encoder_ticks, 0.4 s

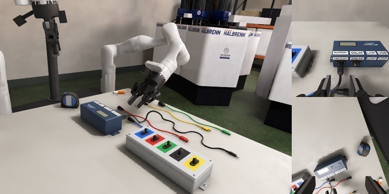R joints -21 1 -29 94 -8 80 48, 393 -240 268, 8 15 -99, -82 57 2, 85. L joints -17 69 -68 74 9 48 75, 590 -36 87, -11 -81 -58, -99 14 0, 36. Camera 1032 -620 383, -53 77 -35, 80 59 9
1808,2056,1716,3115,1961,2958,2598,85,1857,2832,1270,2894,2146,2593,2905,36

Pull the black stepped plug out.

1808,2056,1716,3115,1961,2958,2598,85,1873,2849,1280,2903,2154,2560,2912,36
